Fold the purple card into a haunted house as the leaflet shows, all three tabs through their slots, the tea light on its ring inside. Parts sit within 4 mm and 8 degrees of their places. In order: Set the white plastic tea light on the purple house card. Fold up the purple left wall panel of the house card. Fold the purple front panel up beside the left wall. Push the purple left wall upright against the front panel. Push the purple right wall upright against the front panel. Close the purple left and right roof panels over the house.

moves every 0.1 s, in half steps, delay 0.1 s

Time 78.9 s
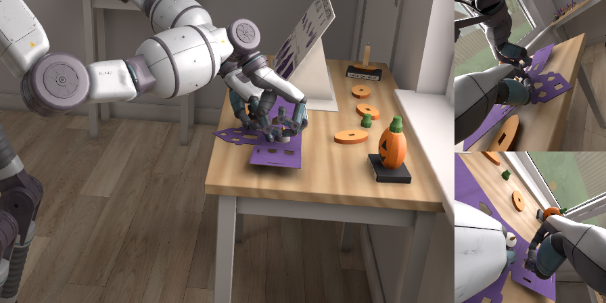C526 R540653588499594466599497487000t525548630i528565632m509556579e422609541 L525665618522595480439530573000t545405617i540363649m507450580e425591729

Rt499490502i498512502m500501508
Rt500487503i498515503m500499512 Li501507502
Rt500490502m500499509
hold
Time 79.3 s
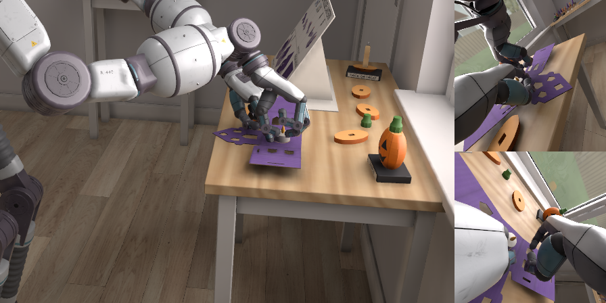C526 R540653588498594465599497487005t524541632i527576635m509556586e422609541 L525665618522595480439530573000t545405617i540363650m507450580e425591729

Rm500500503
hold
Rm500500501 L498508499
R501496498502500501500 L501500498
R501490498507500498500 L503494497
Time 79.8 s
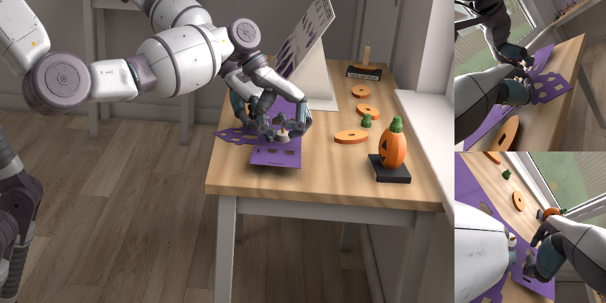C526 R540653588498594465599497487012t524535633i526581636m509554593e422609541 L525664618522595480438529573000t545405617i540364649m507450580e425591729

R501482496518500497500e491502476 L503486497
R494478494522500496500t500498500i500503500 L500480500
R477480487521500494500t500494501i499506500 L495472509503502499500
R457486484520500489500t500491500i499509499 L491466522506502500500i499496499
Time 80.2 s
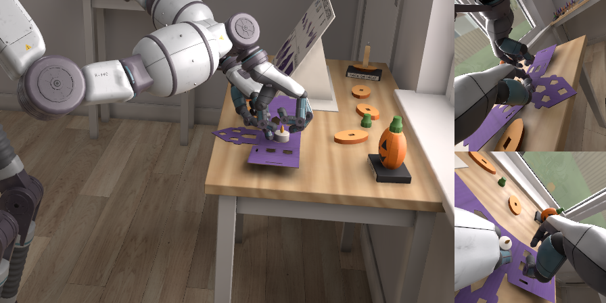C526 R540649588501597477599496487013t524535633i526582636m509554593e420610537 L526661618521596482439528574000t545405617i541370651m507450580e425590730

R436486482521500486500t500490501i499509499 L496460541514500502500i499494498
R420486494521498481500 L514456550519500506500
R412498519513498477500t500497500 L533462548527500508500
R409510543507498477500e407538484 L549476538530502511500
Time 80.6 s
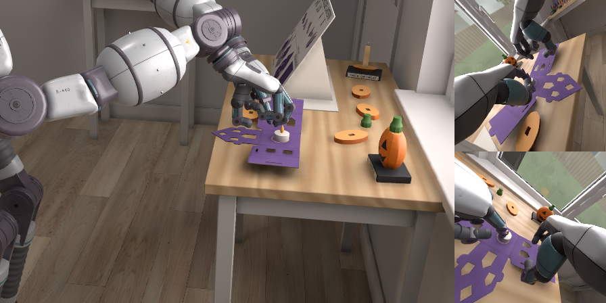C526 R526646586513599491598486487028t524524634i525592635m509554593e404617527 L527652627520598492439518577000t545405617i540364650m507450580e426584735

R409516556503498476500t500500499e409534495 L560496517528504511500
R415518557501500475500e412532506 L556510501521504507500
R424524562501500475500 L533518494511502504500
R441530561501498477500 L511520497
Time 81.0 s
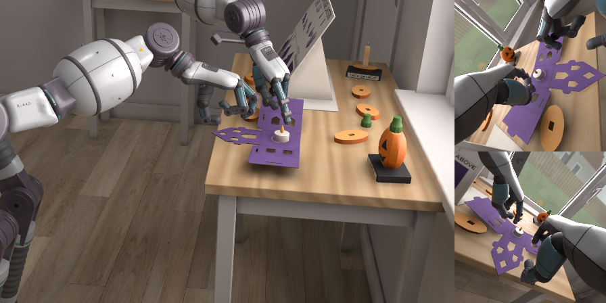C526 R508648598531595494594469487029t524524633i525593635m509554593e384624526 L538652631514599509440501580000t545405617i540364649m507450580e438577729

R466532554499498483500
R488526540499500489500 L500502500
R498516520
hold
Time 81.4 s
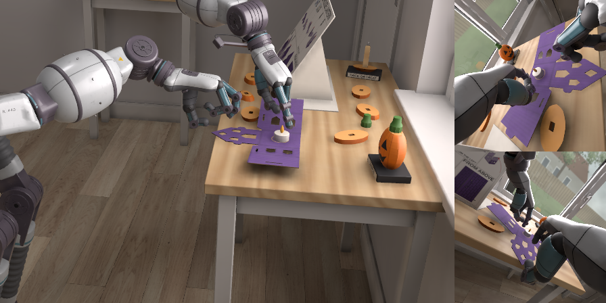C526 R502654608541591494590458487029t524524633i525593635m509554593e374628532 L538654631514599510440500580000t545405617i540364649m507450580e439578727

hold
hold
R499522502501498498500 L496510501
R503542505499496497500e498498493 L493518502502498501500
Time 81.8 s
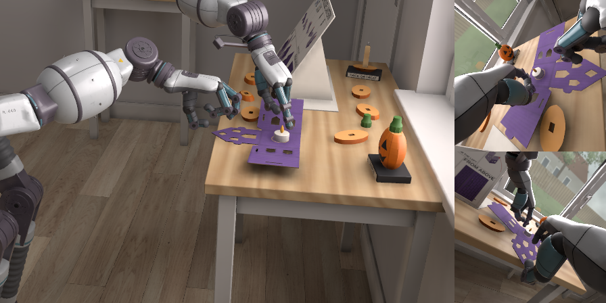C526 R502654608541591495590458487029t524524633i525593635m509554593e374629533 L538654630514599510440500580000t545405617i540364649m507450580e440578727

R503550503 L494518500
R509538499 L498512499
R513528498 L498514499
R518514497 L497514501
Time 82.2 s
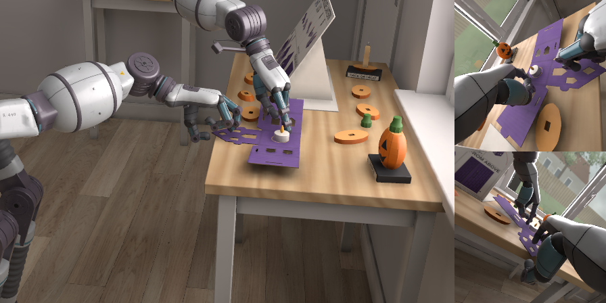C526 R504664609542591494590457489029t524524633i525593635m509554593e374628533 L537657631513599511439499579000t545405617i540364649m507450580e439579726

R518504497 L497514501
R513502498 L498518499
R506494500i499500501 L498518499502500501500i501501501
R502486501 Li501503502
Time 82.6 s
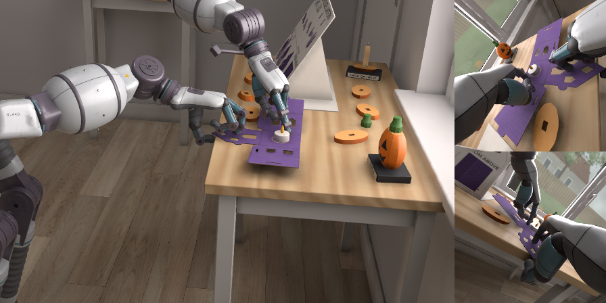C526 R507664608542590494590457489029t524524633i525593635m509554593e375628533 L537659630514599509439502579000t545405617i539361648m507450580e438580726

R502478501 Li501505502
R504476499 Li502505502
R509476499e513496492 Li502505502
R513474500 Li502507503
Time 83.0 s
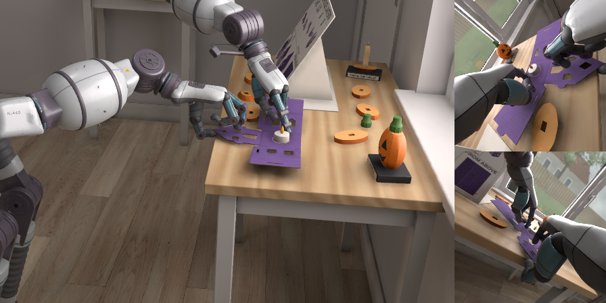C526 R507660608542590495590457489029t524524633i524593635m509554593e376628533 L537659630515599508439503579000t545405617i540360648m507450580e437581726

R520470498501500503500 Li502508503
R526466498501500504500 Li502509503
R526464498501500511500 Li501510503
R523462499502500515500i500499499 Li501509503
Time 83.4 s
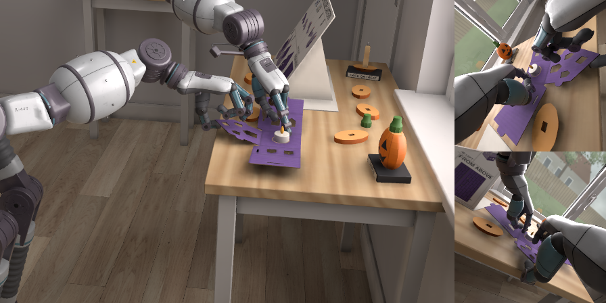C526 R511653608540591495591460489029t524524633i524593635m509554593e380627533 L537659630515599508439503579000t545405617i540361649m507450580e437581726

R522460496503500518500i501495500 Li501510503
R521466498503500518500e547486502
R524468497501500517500i501495500 Li501510503
R528470496501500517500i501495500 Li501511504
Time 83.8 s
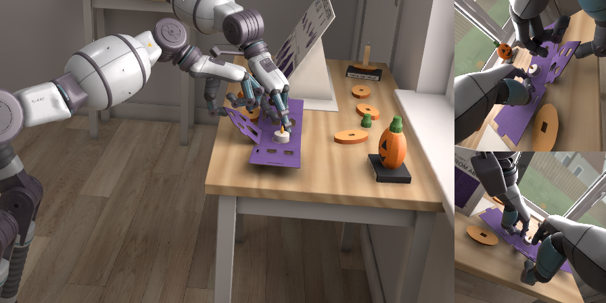C526 R515646607529596497595471488027t524524633i525588635m509554593e389625534 L537659630515599508439503579000t545405617i540362648m507450580e437581726

R530472497503500518500i500495500
R532474497503500518500i500495500 Li501511504
R534478498501500517500i500495500e561470498 Li501512504
R537482497501500517500i501495500e572460485
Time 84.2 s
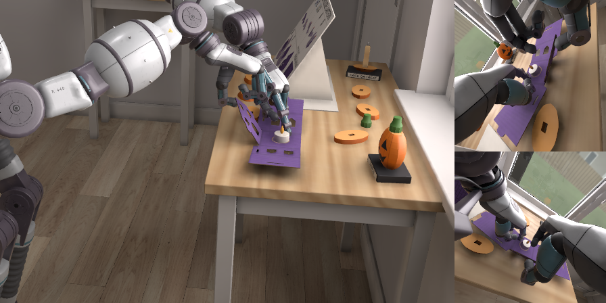C526 R520640607516599498598484488024t524524633i526582635m509554593e400621537 L537659630515599508439503579000t545405617i540362649m507450580e437581726

R540486494503500518500i501495500e565464493
R539490495503500518500i501495500e550474507 Li500511504
R530492499502500513500i500495500
R520494498501500509500i500495500
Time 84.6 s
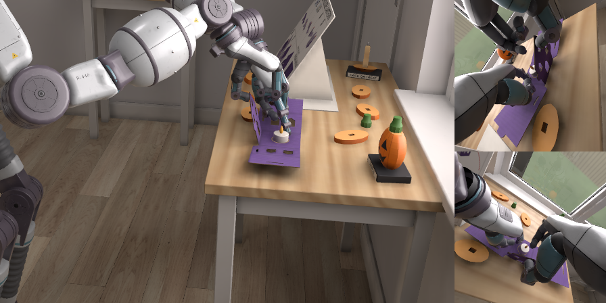C526 R528638606504600500599496488021t524524633i527576635m509554593e413614536 L537658630515599508439503579000t545405617i541364650m507450580e437581726

R511498499i500495500 Li500511503
R506498500499500502500i501495500
R502500501499500502500i501495500
Ri501495500
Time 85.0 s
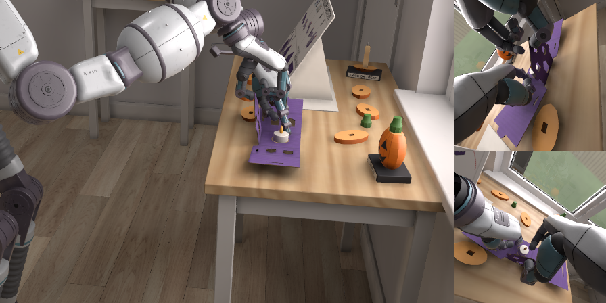C526 R529637605501600500599499488018t524524633i527570635m509554593e416612537 L537658630515599508439503579000t545405617i540364650m507450580e437581726

R500502500i499500500 Li500510503
R501502498t500503500i500499499m500500499
Rt501507499i501496497m500500496
R503502499t501510498i502492495
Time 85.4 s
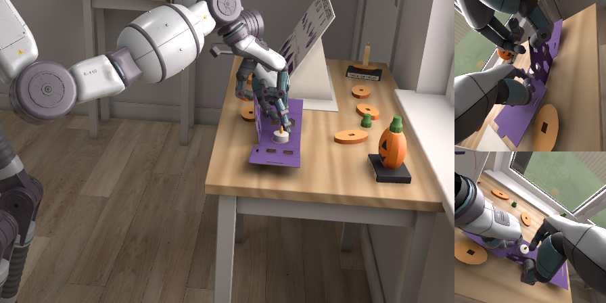C526 R529637605500600500599500488015t524525633i528568635m509554592e416612537 L537658630515599508439503579000t545405617i540364650m507450580e437581726

Rm500500496
Rt500509498i501492498m500500496
Rt500507498i501494499m500500496
Rt500508499i501493499m500500496
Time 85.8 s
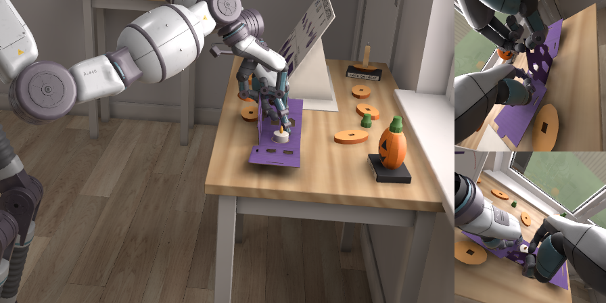C526 R529637605500600500599500488000t525536631i529558631m509554587e416612537 L537658630515599508439503579000t545405617i540364650m507450580e437581726

Rt500508498i501495498m500500496
Rm500500496 Li499510503
Rt500508497i501494496m500500496
hold
